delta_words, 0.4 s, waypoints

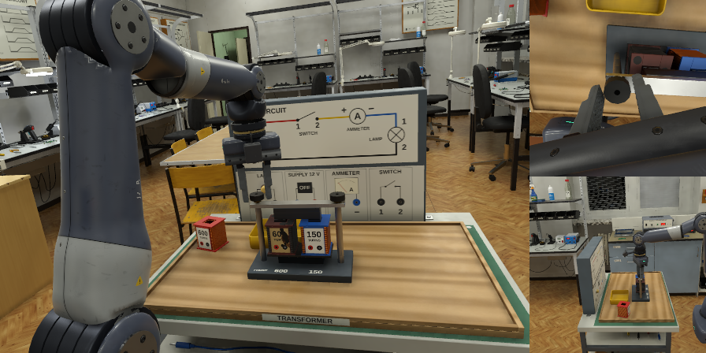R -42 255 772, 0 100 0, 99 -1 12, 36. Camera 1294, -3 27 96, 99 10 0

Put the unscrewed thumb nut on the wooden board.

R right 0 ccw 32 close 36
